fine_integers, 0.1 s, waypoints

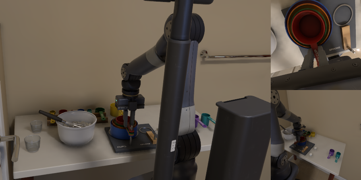R 366 9 932, -2 0 -100, -23 -97 0, 15. Base. Camera -577 593 1491, 79 -51 -35, -52 -85 7
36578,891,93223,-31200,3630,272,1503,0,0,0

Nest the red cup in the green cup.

36606,930,92894,-31216,3632,103,811,23,9,-7
